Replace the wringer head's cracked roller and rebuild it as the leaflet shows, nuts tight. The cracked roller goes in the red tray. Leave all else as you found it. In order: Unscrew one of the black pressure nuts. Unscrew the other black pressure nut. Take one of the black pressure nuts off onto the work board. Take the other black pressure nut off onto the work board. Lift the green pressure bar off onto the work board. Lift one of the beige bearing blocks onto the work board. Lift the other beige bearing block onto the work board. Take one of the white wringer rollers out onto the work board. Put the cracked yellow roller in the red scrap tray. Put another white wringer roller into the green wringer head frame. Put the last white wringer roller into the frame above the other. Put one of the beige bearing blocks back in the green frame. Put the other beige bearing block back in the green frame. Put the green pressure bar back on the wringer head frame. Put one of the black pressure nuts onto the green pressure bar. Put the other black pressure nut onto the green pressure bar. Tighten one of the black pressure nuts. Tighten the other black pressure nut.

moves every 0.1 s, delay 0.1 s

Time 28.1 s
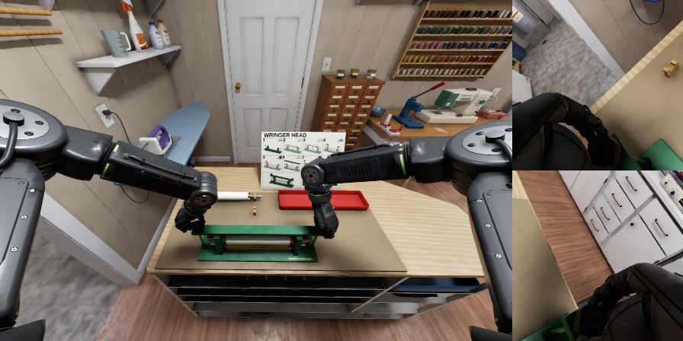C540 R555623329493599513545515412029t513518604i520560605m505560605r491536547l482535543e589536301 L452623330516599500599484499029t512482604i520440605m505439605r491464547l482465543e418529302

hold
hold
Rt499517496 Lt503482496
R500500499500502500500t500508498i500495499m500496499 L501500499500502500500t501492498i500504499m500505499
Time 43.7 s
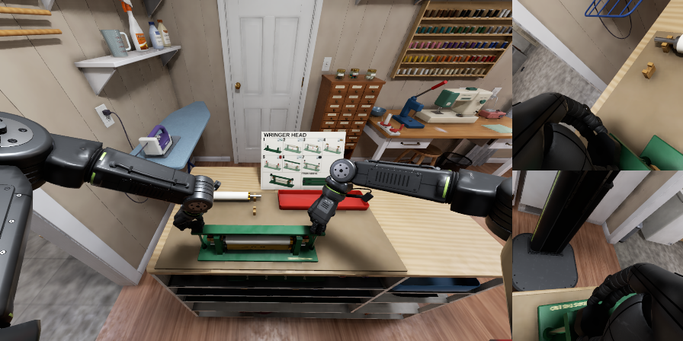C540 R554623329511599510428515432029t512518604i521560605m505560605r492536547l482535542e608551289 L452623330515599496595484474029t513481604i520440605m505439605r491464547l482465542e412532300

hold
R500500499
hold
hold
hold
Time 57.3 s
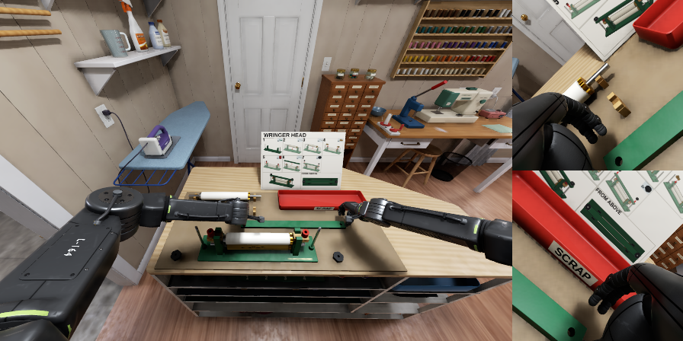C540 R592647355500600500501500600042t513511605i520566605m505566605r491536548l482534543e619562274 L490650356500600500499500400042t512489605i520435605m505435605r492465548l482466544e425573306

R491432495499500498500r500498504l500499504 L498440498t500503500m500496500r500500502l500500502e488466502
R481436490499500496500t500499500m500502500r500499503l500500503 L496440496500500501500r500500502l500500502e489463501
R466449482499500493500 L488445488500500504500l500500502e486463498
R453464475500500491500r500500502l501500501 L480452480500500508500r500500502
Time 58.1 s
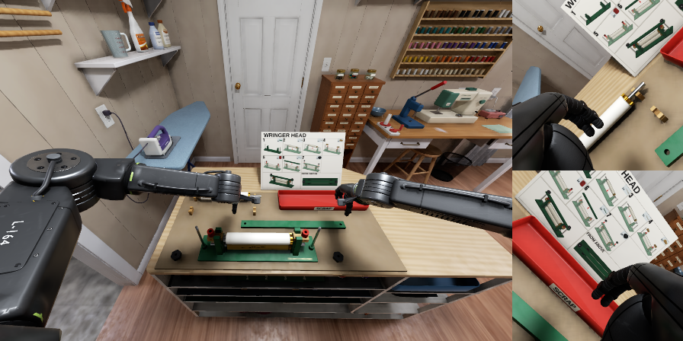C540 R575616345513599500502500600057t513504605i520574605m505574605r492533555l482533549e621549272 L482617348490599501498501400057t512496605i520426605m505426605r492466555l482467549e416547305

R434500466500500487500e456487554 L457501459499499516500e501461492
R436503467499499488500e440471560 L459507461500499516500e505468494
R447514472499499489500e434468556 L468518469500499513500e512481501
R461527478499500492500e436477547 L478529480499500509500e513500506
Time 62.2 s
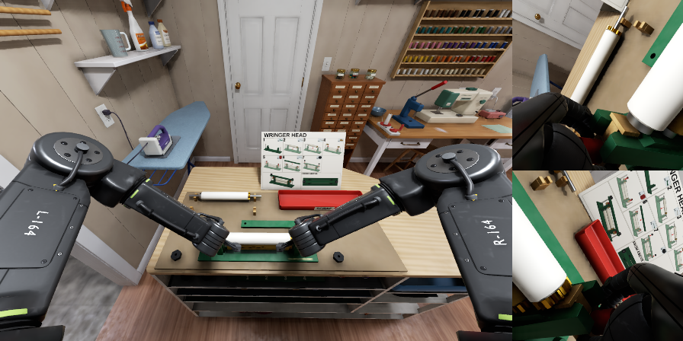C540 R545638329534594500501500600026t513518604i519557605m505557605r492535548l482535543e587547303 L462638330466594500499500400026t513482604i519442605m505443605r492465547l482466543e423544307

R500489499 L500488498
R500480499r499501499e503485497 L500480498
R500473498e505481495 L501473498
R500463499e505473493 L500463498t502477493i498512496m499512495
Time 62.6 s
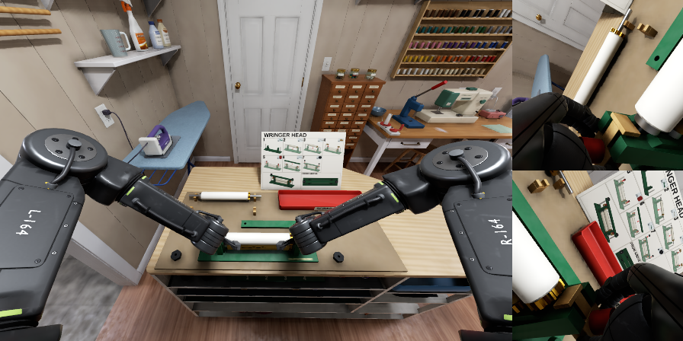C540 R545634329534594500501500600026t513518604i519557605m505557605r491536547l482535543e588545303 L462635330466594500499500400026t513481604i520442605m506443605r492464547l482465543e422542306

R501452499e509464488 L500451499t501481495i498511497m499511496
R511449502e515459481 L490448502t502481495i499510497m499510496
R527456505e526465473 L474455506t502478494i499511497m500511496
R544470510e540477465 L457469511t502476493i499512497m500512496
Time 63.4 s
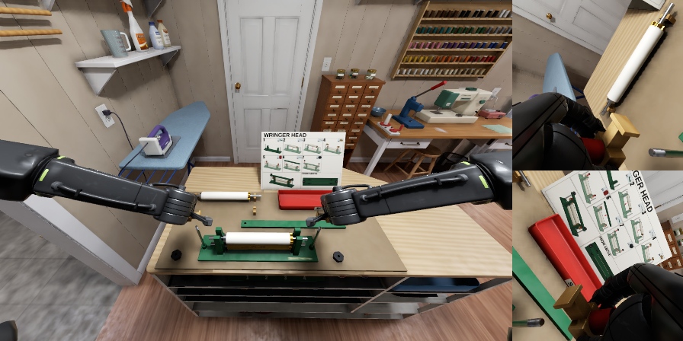C540 R564615334534594499501500600026t513518604i519557605m505557605r491536547l481535543e605530288 L443615335466594500499500400026t512482604i519443605m504443605r492464547l482465543e402528291

R561520513e541546459 L439520515e455547460
R552534510e528547470 L448533512e469548470
R540547508e515546484 L460547509e482549483
R525558505 L475558506
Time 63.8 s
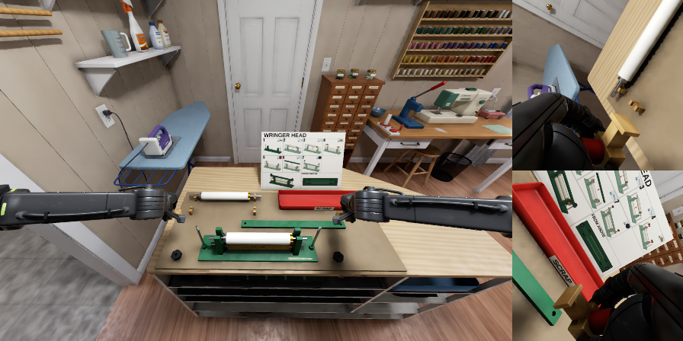C540 R582622339534594499501501600026t513518604i519557605m505557605r491536547l481535543e620544274 L425622341466594500499499400026t512482604i519443605m504443605r492464547l482465543e385543278

R513564502e496544506 L488565503e503546504
R504565500 L496565500
R500563498 L500563498
R498554498 L502554497
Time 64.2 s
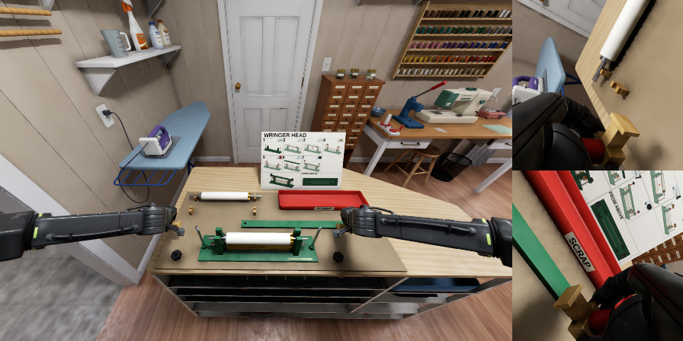C540 R588643340535594499501501600026t513518604i519557605m505557605r491536547l481535543e620558274 L419642342465594500499499400026t512482604i519443605m504443605r492464547l482465543e385557277

R497543498 L502543498
R497531498 L503531498
R498521498 L502521499
R499512499 L502513499
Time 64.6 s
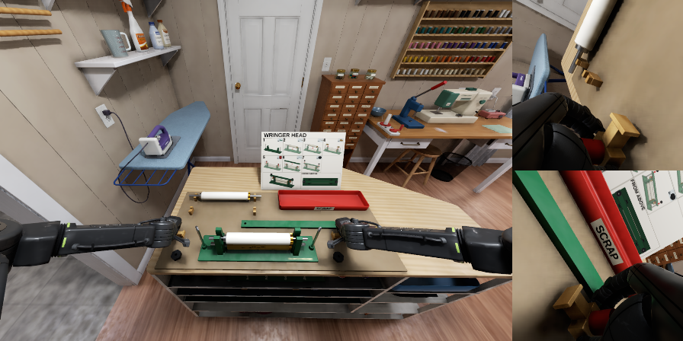C540 R587657340535594499501500600026t513518604i519557605m505557605r491536547l481535543e617566277 L420656342465594500499500400026t512482604i519443605m504443605r492464547l482465543e388566281

R499506499 Lt501481495i500510498m500510496
hold
hold
hold
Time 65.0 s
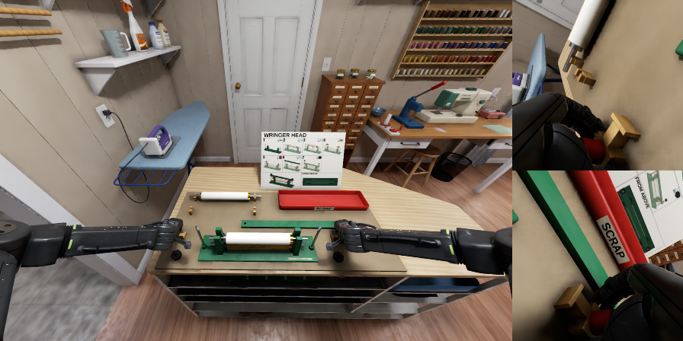C540 R587659340534594500501500600026t513518604i519557605m505557605r491536547l481535543e616568278 L420659342466594500499500400027t512482604i520443606m505443605r492464547l482465543e389568282

hold
Rt501520494i500489497m500490496 L500499499t501485496i499507498m500507497
R500499499t500507499i500496499m500497499 L500498499t500495499i500502499m500502499
Rt500499500i500501500m500501500 Lt500501500i500499500m500499500
Rt500499500i499502500m500501500 Lt500501500i500499500m500499500
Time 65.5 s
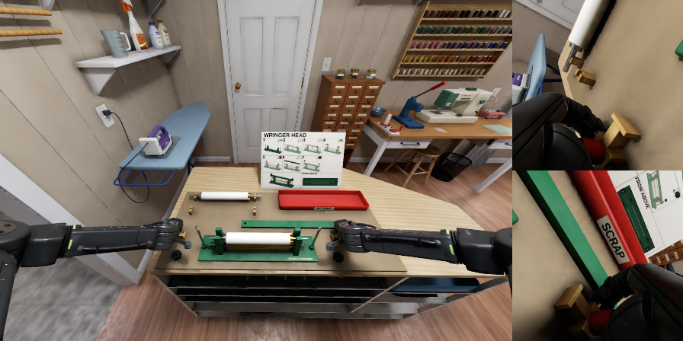C540 R587659340534594500501500600028t512517605i520557606m505558605r491536547l481535543e616568278 L420659342466594500499500400028t512483604i520442605m505442605r492464547l482465543e389568282

R500499499t500499500i499502500m500502500 Lt500501500i500498500m500498500
R500496499t500498500i500502500m500502500 L500497499t500502500i500497500m500498500
R500484499t500496500i500505500m500505500r500499501l500500501e503490499 L500485499t500505500i500493500m500494500r500501501l500500501e497490499
R500469499t500492500i500510500m500510500e507483495 L500469499t500509500i500489500m500489500r500502503l500500502e493481496
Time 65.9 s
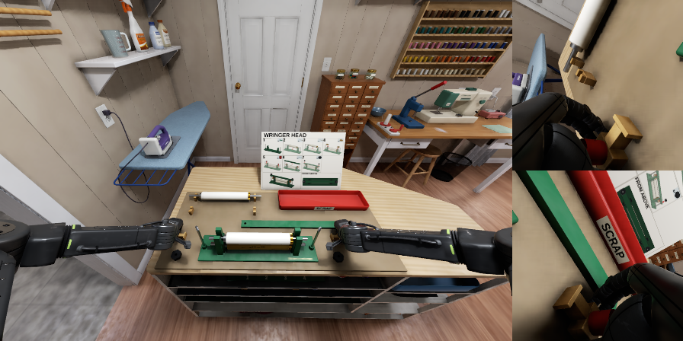C540 R587658340534594500501500600033t512515605i519560606m505560606r491536547l481535543e616568278 L420658342466594500499500400033t512486604i520439605m505440605r492464547l482465543e389568282

R500451499t500488500i500514500m500514500r500499505l501498504e512474489 L499451499t501512500i500486500m500485500r500501505l500501503
R500439499t500485500i501516500m500517500r500499504l501497504 L500438499t501515500i499484500m500484500r500501504l501502505
R499431498500500501500t500487500i501514500m500514500l501499504 L501430499t500512500i499487500m500487500
R496429496500500503500r501499503l500500503 L504428498r500500502
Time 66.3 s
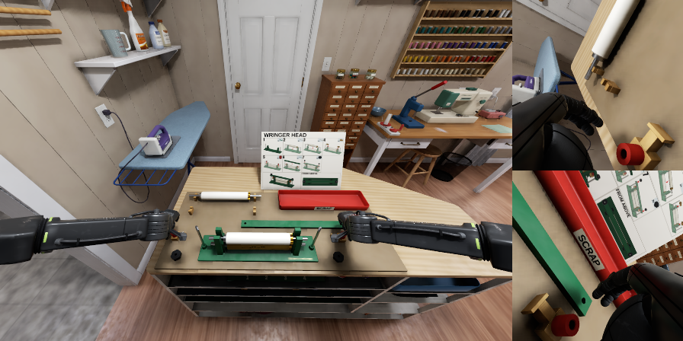C540 R587643340534594500501500600065t512500605i520578606m505578606r491534551l482533547e619561275 L420643342466594501499500400067t513501605i520421606m505422605r492466552l482467548e386560279

R488432490500500508500 L513431497500500499500t500502500r500500502l500500501
R479438484500500513500r500500502e509488483 L526437495499500497500l500500501e499477498
R472450478499500519500r500500502l500500501e511486474 L542452493499500495500r500500502e509481513
R468462476499500521500 L556467491499500493500e518485526
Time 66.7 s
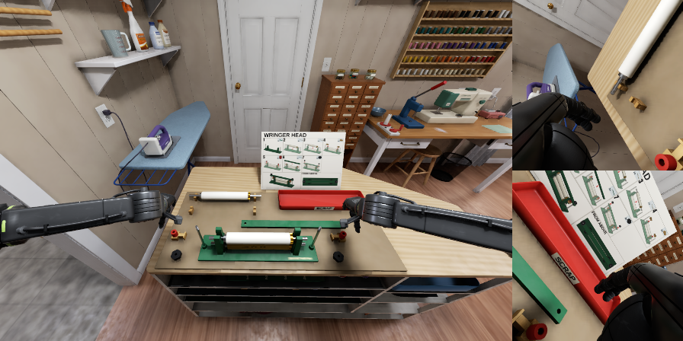C540 R582621337525597500501499600076t512495605i520584606m505583606r492533554l482533549e624554266 L425621341468595501499500400076t513505605i520416606m505417605r492466554l482467549e382553274

R470474477500500521500 L565483490500500492500e525492535
R475483481500500518500 L570492489500500492500e532491541
R484490487 L571497489500500491500e539484544
L572499488499500491500e549474546
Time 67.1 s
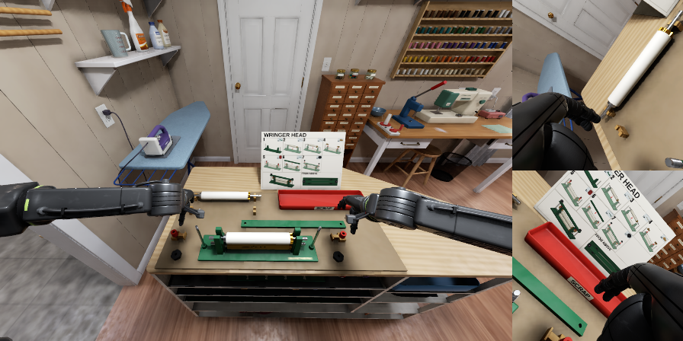C540 R573613331505600500501500600076t512495605i520584606m505583606r492533555l482533550e627551259 L443615339475597501499500400076t513505605i520416606m505417605r492466555l482467550e388548283

L571499488499500491500e552473543
R499500498500500501500 L570499488499500491500e558473539
L570499488500500491500e563475535
R499499499 L570499488500500491500e563480530
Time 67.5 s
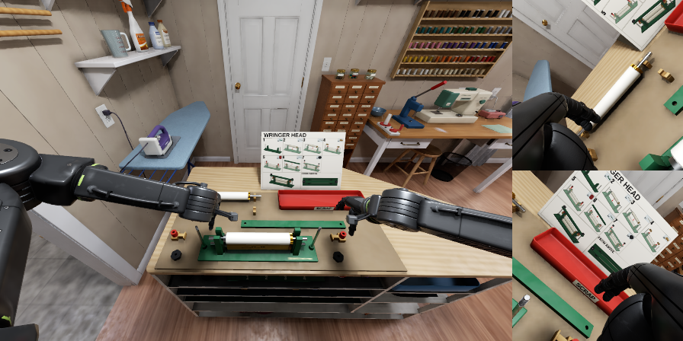C540 R571612329500600500501500600076t512495605i520584606m505583606r492533555l482533550e627552257 L470615335486599500499500400076t513505605i520416606m505417605r492466555l482467550e405540298

L570501488500500491500e565483525
L568505488500500491500e561495521
L558518490500500492500e554510518
L546530491500500494500
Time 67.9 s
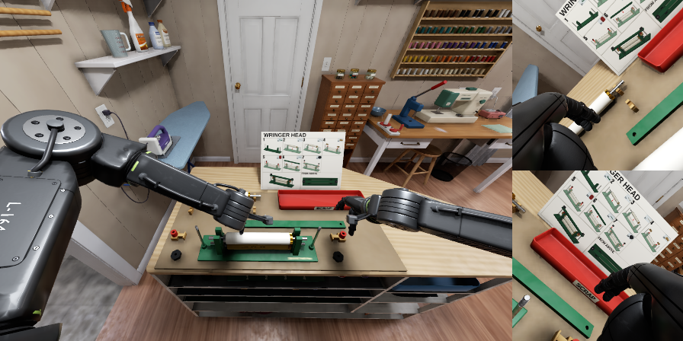C540 R571612329500600500501500600076t512495605i520584606m505583606r492533555l482533550e627552258 L493616331495600500499500400076t513505605i520416606m505417605r492466555l482467550e426534307

L529537494
L514534496500501497500
L504522498
hold
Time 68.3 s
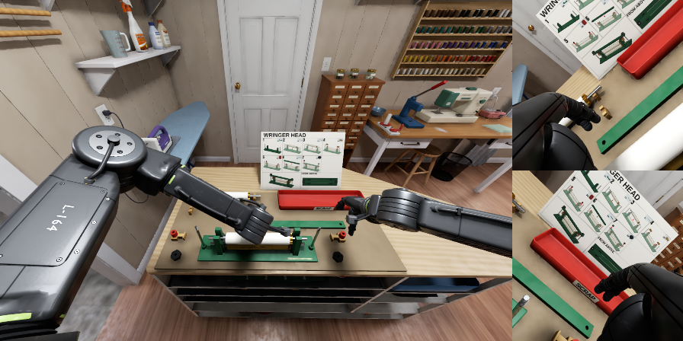C540 R570612329500600500501500600076t512495605i520584606m505583606r492533555l482533550e627552258 L503627329499600499499499400076t513505605i520416606m505417605r492466555l482467550e438543311

L499503499
hold
L499500499
hold
hold
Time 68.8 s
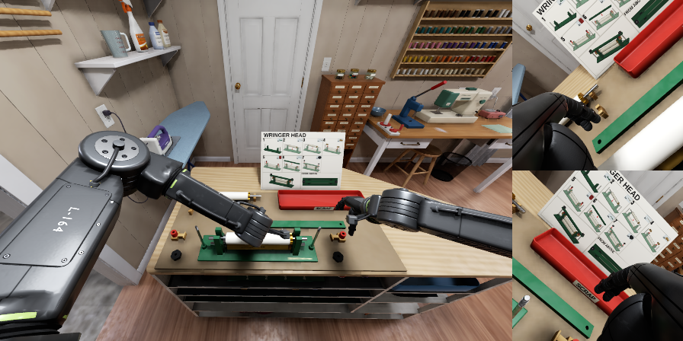C540 R571612329500600500501500600076t512495605i520584606m505583606r492533555l482533550e627552258 L504629330500600500499500400076t513505605i520416606m505417605r492466555l482467550e438545311

hold
R498499499 L498499499
R497499499
L498499500
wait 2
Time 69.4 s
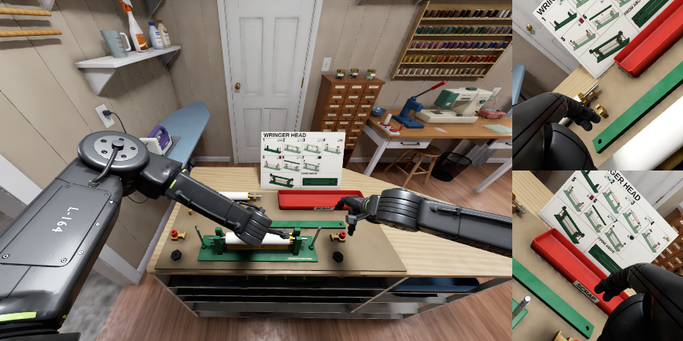C540 R570612329500600500501500600076t512495605i520584606m505583606r492533555l482533550e627552258 L503629330500600500499500400076t513505605i520416606m505417605r492466555l482467550e438545311

hold
L499507499t500498500i500502500m500503500
L499514498t500495500i500504500m500505500
L499523498e506514502
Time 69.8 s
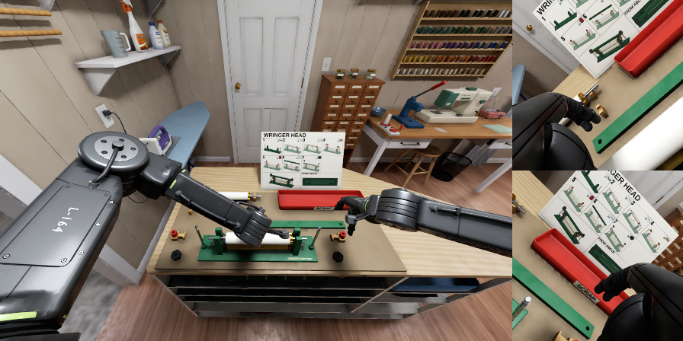C540 R570612329500600500501500600076t512495605i520584606m505583606r492533555l482533550e627552258 L503630330500600500499500400073t513504605i520418606m505418605r492466555l482467550e438545311

L499528499t500496500i500503500m500505500
L499527499t500496500i500503500m500505500
L499524499t500496500i500503500m500505500
L499518499t500496500i500503500m500505500
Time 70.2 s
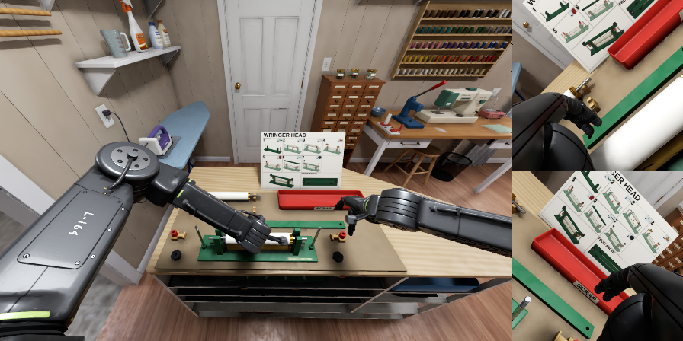C540 R570612329500600500501500600076t512495605i520584606m505583606r492533555l482533550e627552258 L503637330500600499499499400063t513499605i519421606m505424605r492466555l482467550e440551312

L499514498t500496500i500503500m501505500
L499510499t500496500i500503500m501505500
L499507499t500496500i500503500m500505500
L499504499t500497500i500503500m500505500e497509499
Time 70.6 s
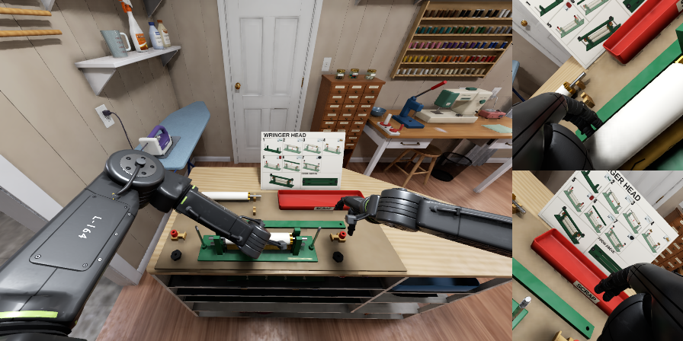C540 R570612329500600500501500600076t512495605i520584606m505583606r492533555l482533550e627552258 L503643330500600500499500400052t513493605i519426606m506431605r492466555l482467550e441555312

Lt500496500i500503500m500505500e498507499
Re500501501 Li501503500m500505500
Lt500496500i501504500m500505500
Lt500496500i500504500m500505500
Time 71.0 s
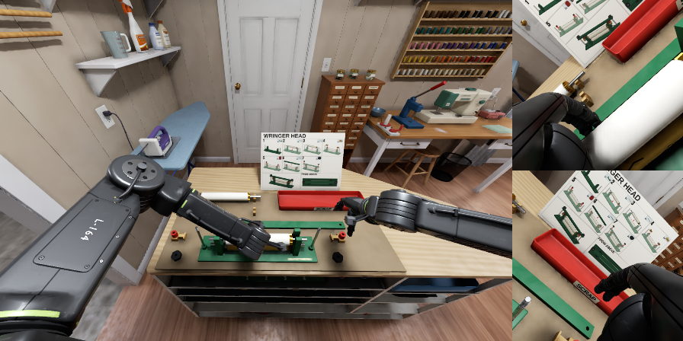C540 R570613329500600500501500600076t512495605i520584606m505583606r492533555l482533550e627552258 L503645330500600500499500400043t513489605i520430606m505437605r492466555l482467550e440558312

Lt500496500i500504500m500501500
Lt500496500i500505500
R499499498 Lt500501500i500505500
Li500506500
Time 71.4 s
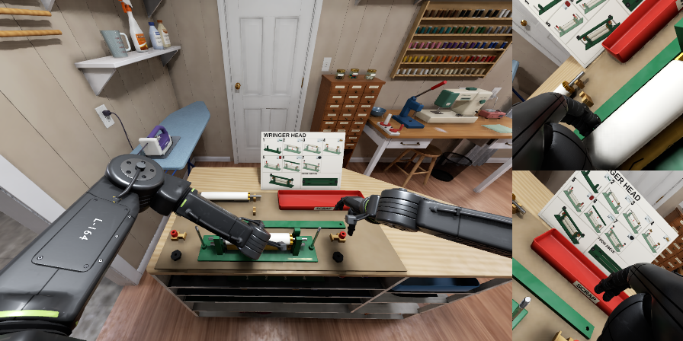C540 R570613329500600500501500600076t512495605i520584606m505583606r492533555l482533550e627552258 L503644330500600500499500400037t513486605i520435606m505437606r492466555l482467550e440558312

Li500506500
Lt500498499i500502499m500502499
Lt501488498i499505498m500506498r500500499
Lt501480496i499510498m499510497r500500497l500500498
Lt502476494i499513497m499512496l501500498
Lr500500498
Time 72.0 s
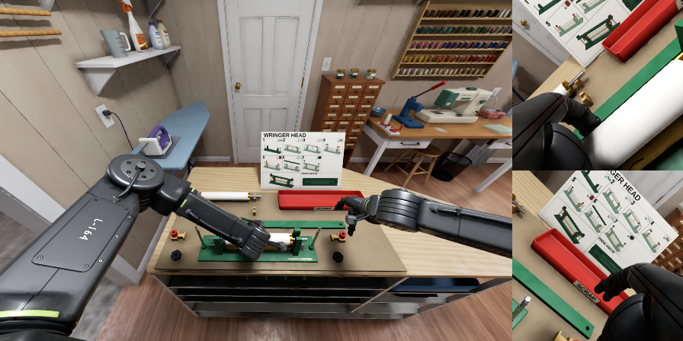C540 R570613329500600500501500600076t512495605i520584606m505583606r492533555l482533550e627552258 L503644330500600500499500400033t513484604i520439605m505439605r492466554l482467549e440558312

Lt502477494i498513497m500513496r500500498l501500498
Lr500500498
Lr500500498l500500498
L500498499
Lr500500498l500500498
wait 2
L499488499m499512496r500499499l500499499
